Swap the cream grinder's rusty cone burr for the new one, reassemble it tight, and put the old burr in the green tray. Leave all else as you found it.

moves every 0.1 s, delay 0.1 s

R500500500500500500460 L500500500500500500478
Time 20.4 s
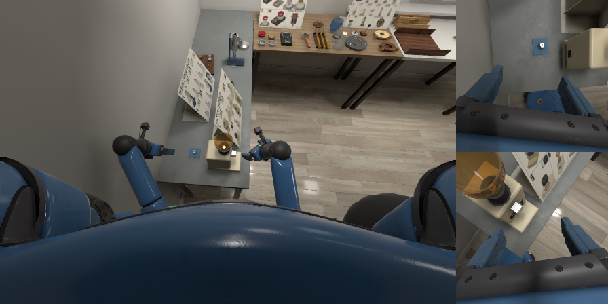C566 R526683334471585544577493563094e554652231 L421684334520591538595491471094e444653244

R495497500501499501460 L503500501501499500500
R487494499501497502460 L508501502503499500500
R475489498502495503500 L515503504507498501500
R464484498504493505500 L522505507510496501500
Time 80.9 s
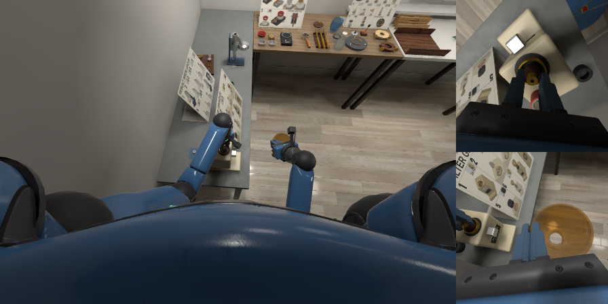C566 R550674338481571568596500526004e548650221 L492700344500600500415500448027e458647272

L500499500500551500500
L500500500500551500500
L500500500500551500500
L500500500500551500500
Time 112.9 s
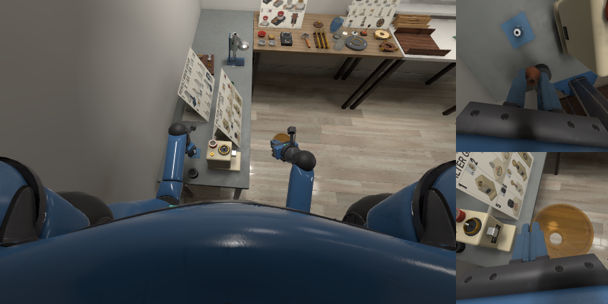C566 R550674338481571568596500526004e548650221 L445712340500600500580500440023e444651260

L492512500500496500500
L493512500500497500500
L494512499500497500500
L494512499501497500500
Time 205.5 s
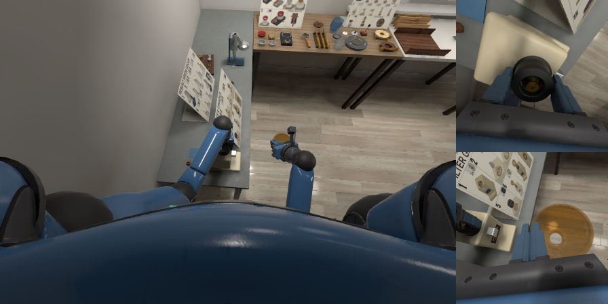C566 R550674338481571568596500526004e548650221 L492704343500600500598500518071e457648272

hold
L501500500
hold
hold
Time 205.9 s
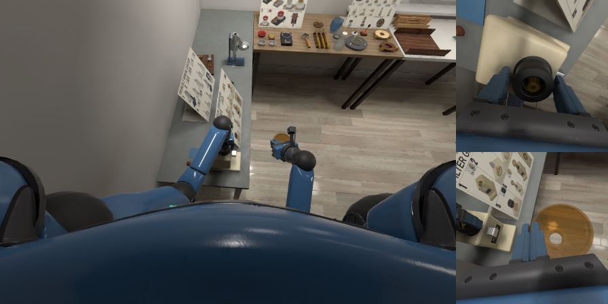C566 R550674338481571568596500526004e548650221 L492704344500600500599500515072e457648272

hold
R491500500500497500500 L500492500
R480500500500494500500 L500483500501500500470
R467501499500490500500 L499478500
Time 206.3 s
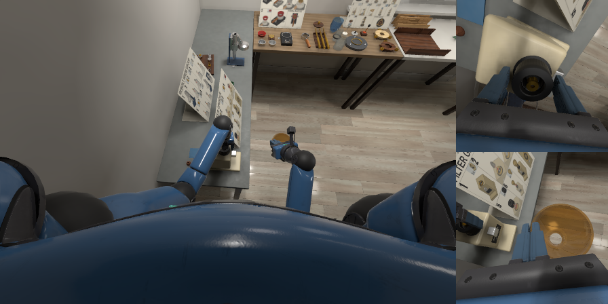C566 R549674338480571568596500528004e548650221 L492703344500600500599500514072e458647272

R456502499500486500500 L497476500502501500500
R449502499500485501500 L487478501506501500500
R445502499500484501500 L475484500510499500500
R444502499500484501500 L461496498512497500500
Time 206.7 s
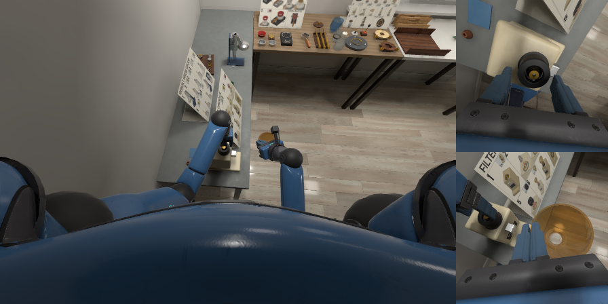C566 R531675338468571563589500545004e552651223 L490693344500600505599499513059e456648270

R444502498500484501500 L451508498513495501500
R444501498500485501500 L448516498513493502500
R445502498499486501500 L448520497512492502500
R449502499499487501500 L450524497512492503500
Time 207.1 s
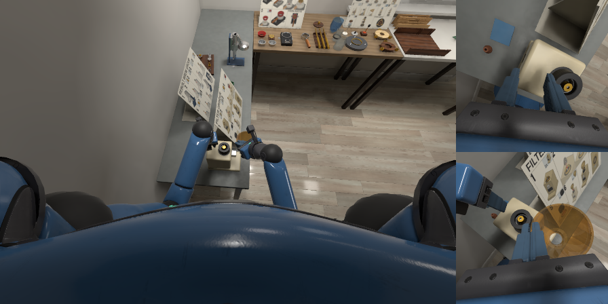C566 R503676338452571552575501567004e555652234 L468696343498597526598497522042e446653250

R454501499500489501500 L452527498512492504500
R466501499500492501500 L456532498512493504500
R478500499500495501500 L459536498512494505500
R490499500 L465541498512496506500
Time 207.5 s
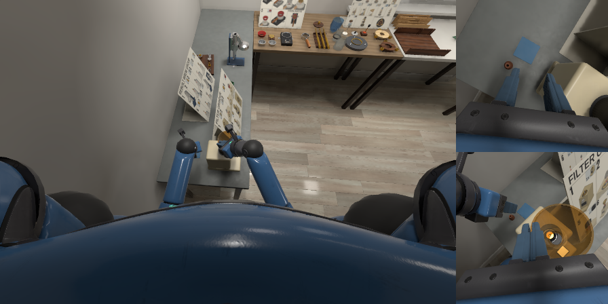C566 R486677337445570545564502577004e553653241 L447709342489590542595497532042e443653237

R497500500500499500500 L472545499512498506500
L481546500511500505500
R501500500 L488544501510501505500
L494534501508502504500
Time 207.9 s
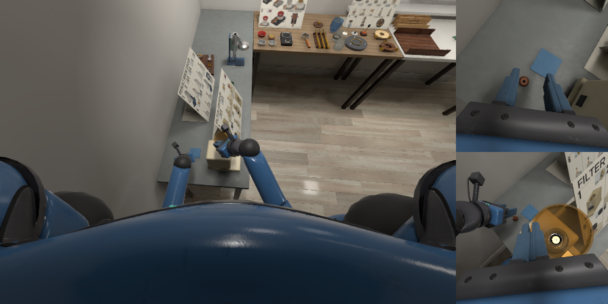C566 R484677337444570544563502578004e553653242 L437725342482582554594498534042e444652235

L498522500505502502500
L500511500502501501500
hold
hold
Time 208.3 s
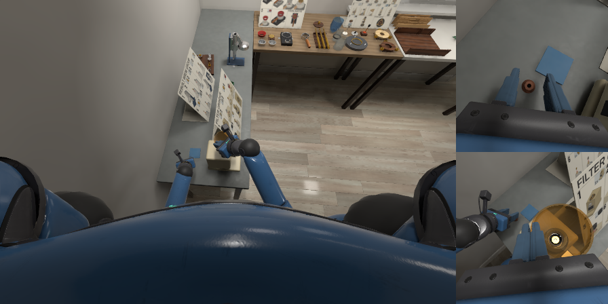C566 R484677337444570544563502578004e553653242 L435736342480577561595500531042e444653236

L500500499
hold
R500503500
R500506500
R500506500
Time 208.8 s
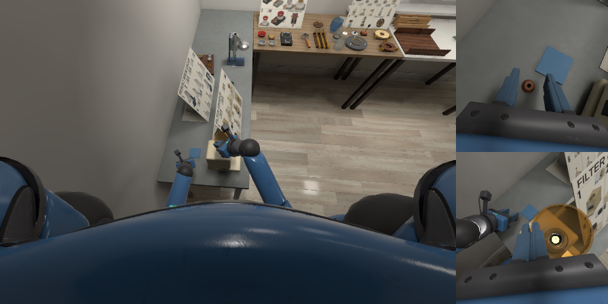C566 R484677337444570544563502578004e553653242 L435736342480577561595500531042e444653236

R500505500
R500506499
R500506499
R500504500
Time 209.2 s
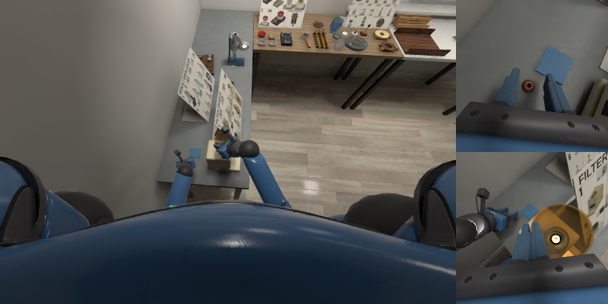C566 R484681337444570544563502577004e553653241 L435736342480577561595500531042e444653237

hold
hold
R500500500499500500518
hold
hold
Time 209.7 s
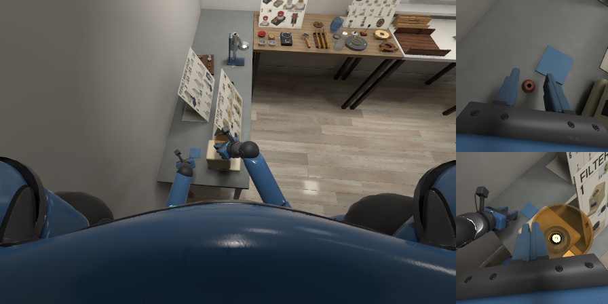C566 R484681337444570543563503578004e553653242 L435736342480577561595500531042e444653237

hold
hold
hold
R500496500
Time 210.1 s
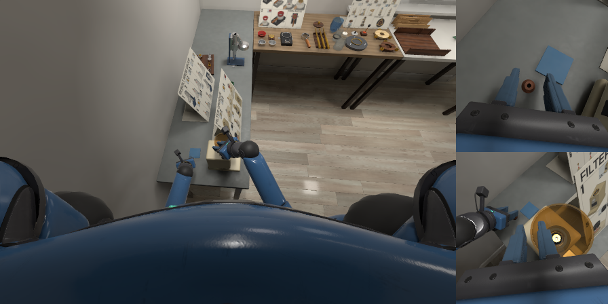C566 R484681337444570543563503577022e553653241 L435736342480577561595500531042e444653237

R500490500
R501484500
R501480499
R506476496500499500500
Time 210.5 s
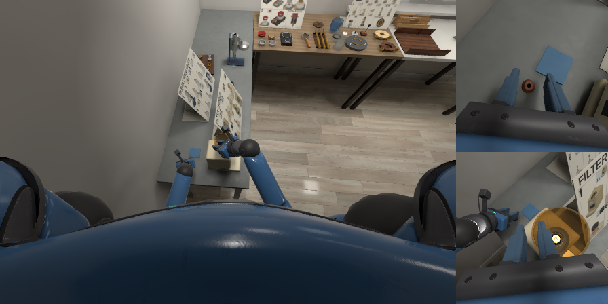C566 R484676337444570543563503577022e553653242 L435736342480577561595500531042e444653237

R513475489
R522479482500499500540
R531487476500499500540
R533494474500500500540
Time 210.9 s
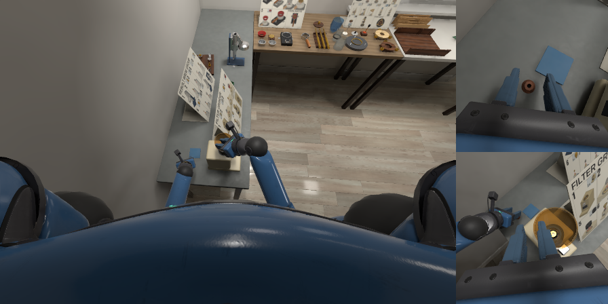C566 R492666331443570543562503578022e556652235 L435736342480577561595500531042e444653236

R531499475500501500540
R524500480500501500540
R516500487500501500540
R509501494500501499538
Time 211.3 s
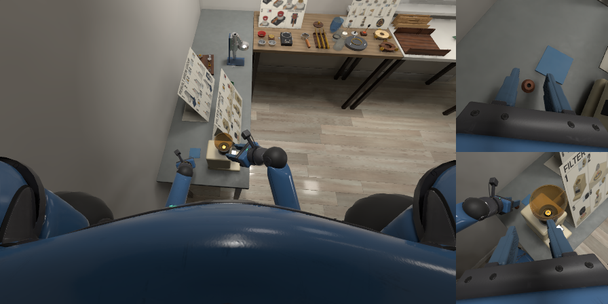C566 R504665321443570543563503578062e557650223 L435736342480577561595500531042e444653237

R503501498
R501500500500500500500
hold
hold
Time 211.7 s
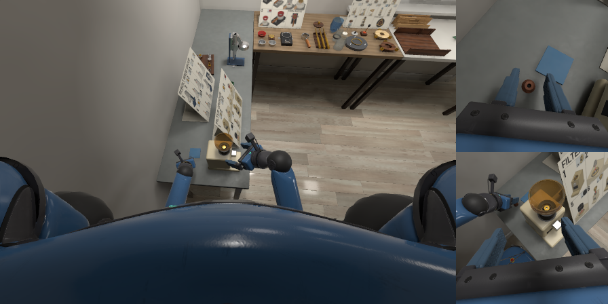C566 R506666320444570544563503577094e558650221 L435736342480577561595500531042e444653236

hold
hold
L500506500
L499512500
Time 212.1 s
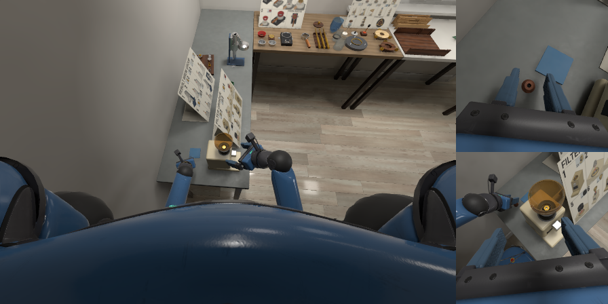C566 R505666320444570544563503577094e558650221 L435737342480577561595500531042e444653237

L499516500
L500517500
L500515500
L500512499
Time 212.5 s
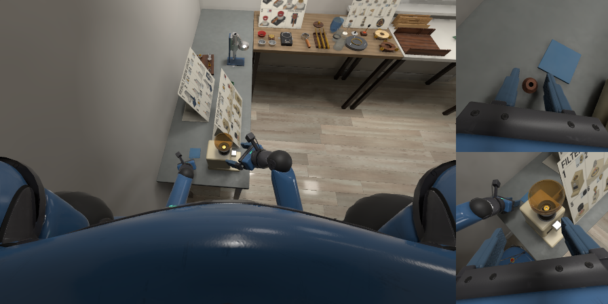C566 R505666320444570544563503577094e558650221 L435744342480577561595500531042e444653240

L500506500
hold
hold
L500500499500500500495
hold
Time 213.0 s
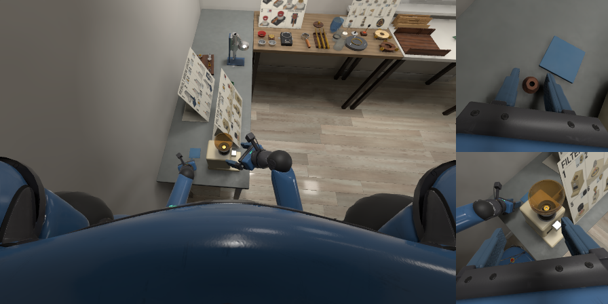C566 R505666320444570544563503577094e558650221 L435746342480577561595500531042e444653243

hold
L500500500500500500495
hold
L500500500500500500495
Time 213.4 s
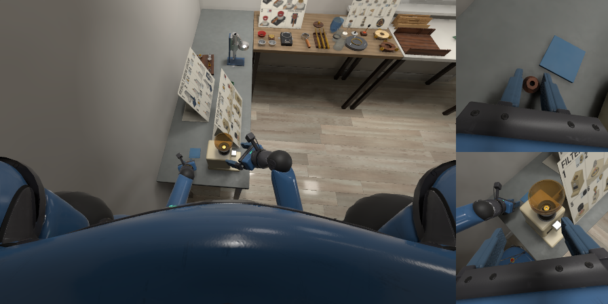C566 R505666320444570544563503577094e558650221 L435746342480577561595500531032e444653243

hold
L500500500500500500495
hold
L500500500500500500495
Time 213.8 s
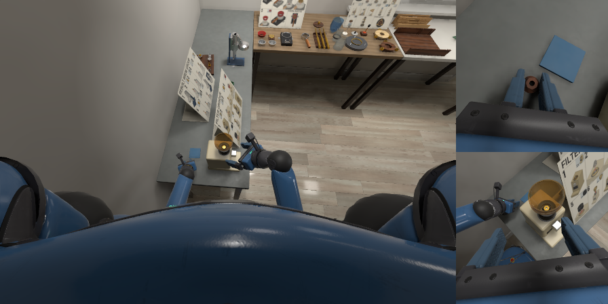C566 R505666320444570544563503577094e558650221 L435746342480577561595500531026e444653243

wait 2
L500493500
L500487500
L500485500
L500486500
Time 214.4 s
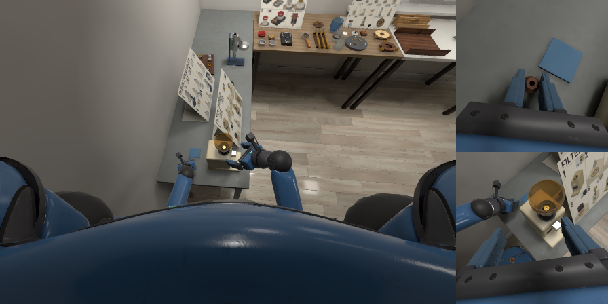C566 R505666320444570544563503577094e558650221 L435744342480577561595500531026e444653240

L500492500
hold
hold
hold
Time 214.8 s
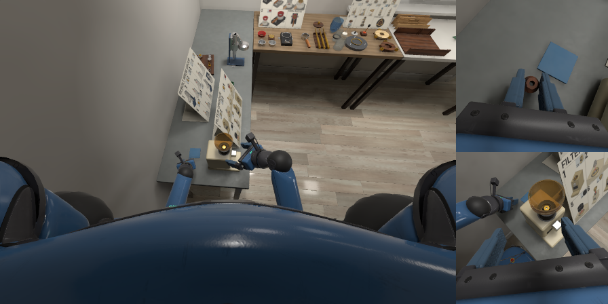C566 R505666320444570544563503577094e558650222 L435740342480577561595500531026e444653239

L500499500
L500494500
L499486499500499500500
L495474498500497500500
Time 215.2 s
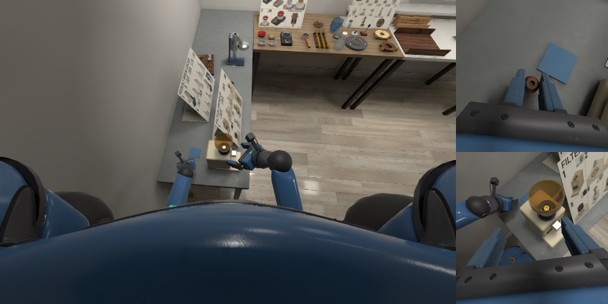C566 R505666320444570544563503577094e558650221 L435739342480577561595500531026e444653238

L489462498500495501500
L485454497500493500500
L482450496500492500500
L480448496500491501500
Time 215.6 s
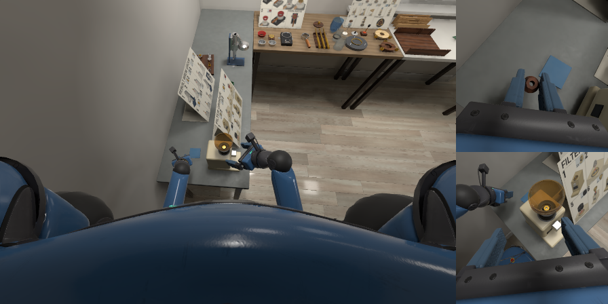C566 R505666320444570544563503577094e558650221 L430721341475577559592500539026e444652229

L479448496500490501500
L478449496500490500500
L478449496500490500500
L478449496500490501500
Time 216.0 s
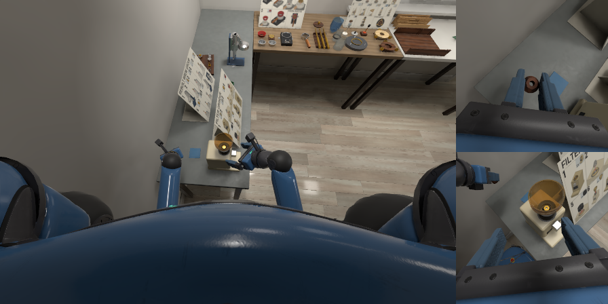C566 R505666320444570544563503577094e558650221 L421698339467577555585500552026e445651227

L478449496500490501500
L479450496500490500500
L480453496500491500500
L483461497500493501500
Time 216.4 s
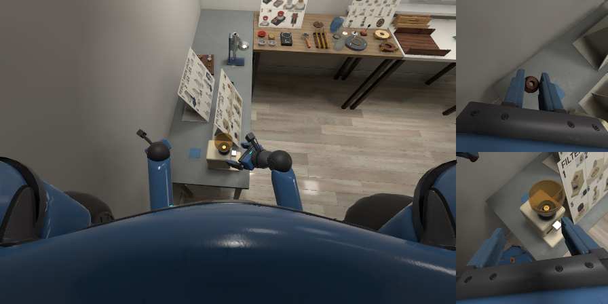C566 R505666320444570544563503577094e558650221 L412678337460577550578500562026e446652231

L487472498500494501500
L492484499
hold
hold
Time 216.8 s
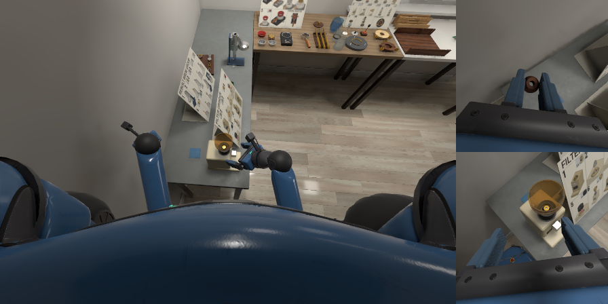C566 R505666320444570544563503577094e558650221 L407666336456576547573500568026e446653236

hold
hold
B500497501
B500491504
B500484508
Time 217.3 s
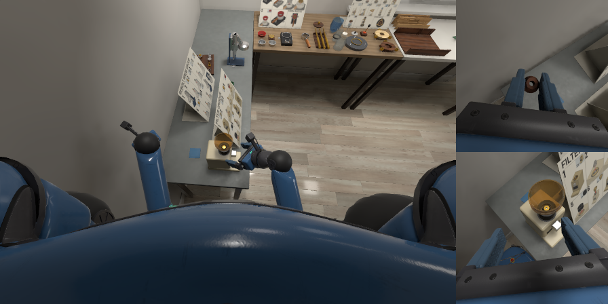C566 R506666320444570544563502577094e558650221 L407665336456576547573500569026e446653236

L503498499 B500478510
B501472512
B501467515
B501462518
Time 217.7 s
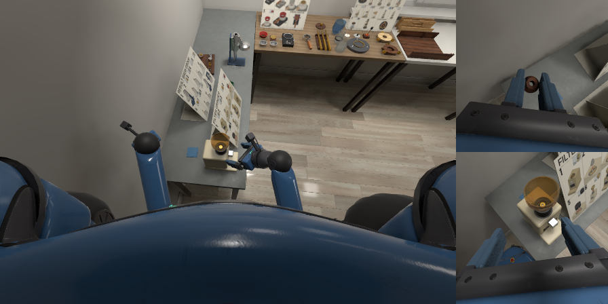C566 R506666320444570544563502577094e559650221 L407665336456576547573500569026e446653236

B501457520
B501453522
B501450523
B502447525
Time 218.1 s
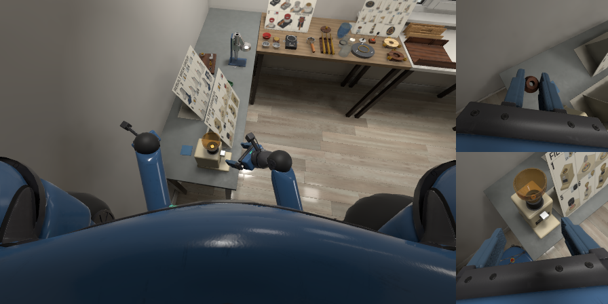C566 R506666320444570544563502577094e559650221 L407665336456576547573500569026e446653236

B502444526
B502442526
B502442527
R500500500 B502442527
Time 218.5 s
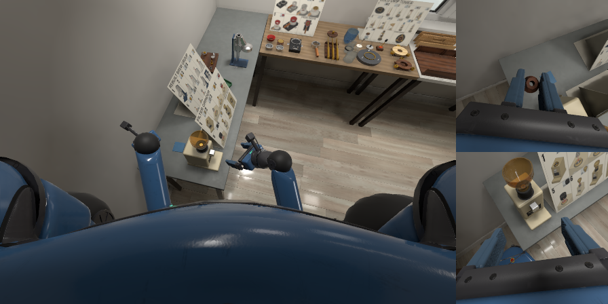C566 R505666320444570544563503577094e561650222 L407665336456576547573500569026e449653236

B502442527
B502443526
B502445526
B501448524
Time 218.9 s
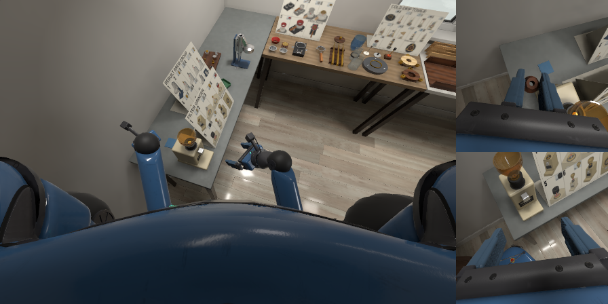C566 R505666320444570544563503577094e558650221 L407665336456576547573500569026e445653236

B501451522
B501455521
B501459519
B501464517
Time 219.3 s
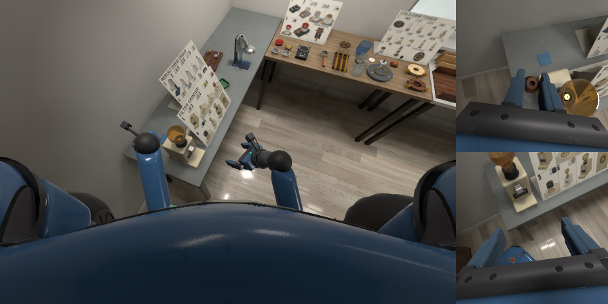C566 R505666320444570544563503577094e557650221 L406665336455576547573500569026e445653236

B501470514
B500476512
B500481509
B500487506
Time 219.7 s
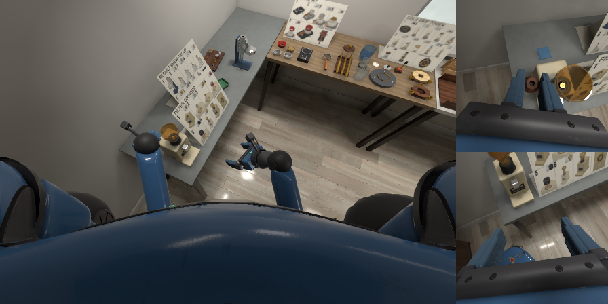C566 R505666320444570544563503577094e558650221 L406665336455576547573500569026e445653236

L498500500 B500493503
B501498501
B503499500
B504497501
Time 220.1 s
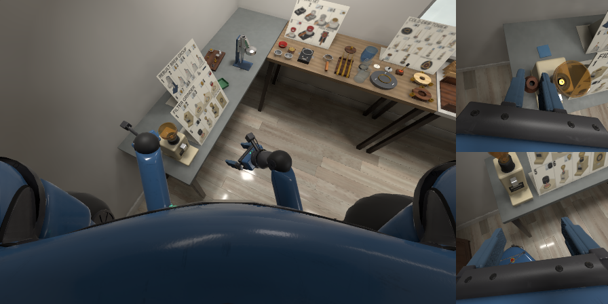C566 R505666320444570544563503577094e557650222 L406665336456576547573500569026e445653237

B506494502
B509492503
B512490504
B514489505
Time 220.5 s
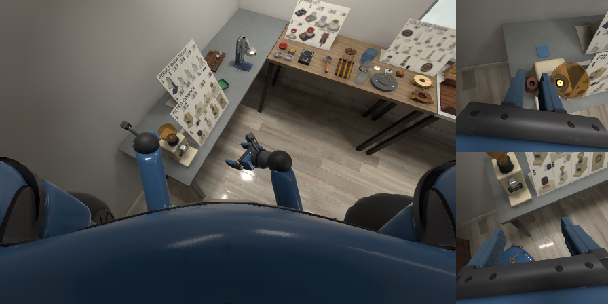C566 R506666320444570544563502577094e559650222 L407665336456576547573500569026e446653237

B516487505
B518485506
B520484507
B521483507
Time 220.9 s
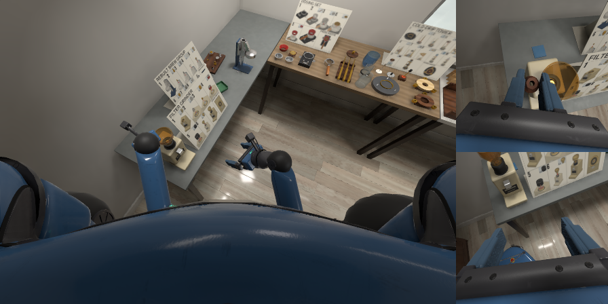C566 R506666320444570544563502577094e558650221 L407665336456576547573500569026e446653237

B523480507
B526478508
B528477509
B529476510
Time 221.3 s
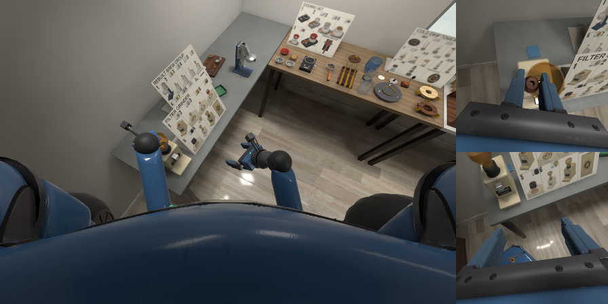C566 R505665320444570544563502577094e559650224 L407665336456576547573500569026e447653238

B531475510
B533474511
B534473511
B535471512
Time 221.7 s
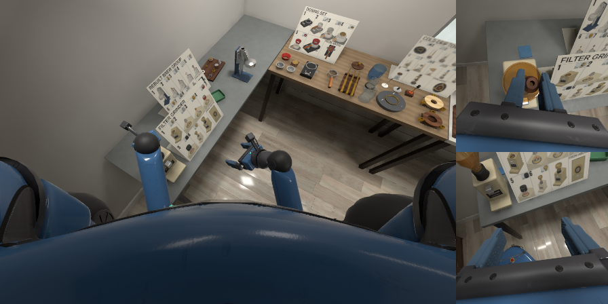C566 R505666320444570544563502577094e560650224 L407665336456576547573500569026e447653238

B537470512
B538469513
B539468513
B541467513
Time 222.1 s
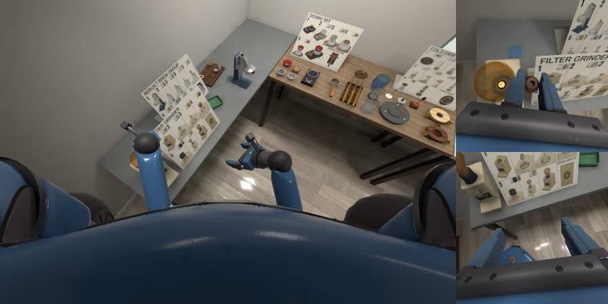C566 R505666320444570544563503577094e558650222 L407665336456576547573500569026e445653237

B542466513
B542466514
B542465514
B543465514
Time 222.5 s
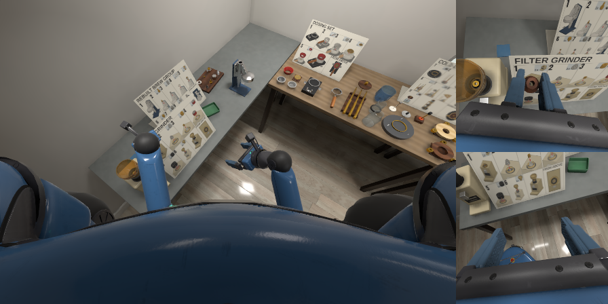C566 R505666320444570544563503577094e560650224 L407665336456576547573500569026e447653238

B544464515
B544464515
B544464514
B545464514
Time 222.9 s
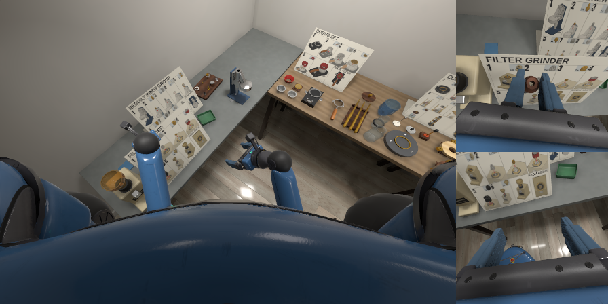C566 R505666320444570544563503577094e558650221 L407665336456576547573500569026e445653237

B545464515
B544464515
B544464515
B544464514
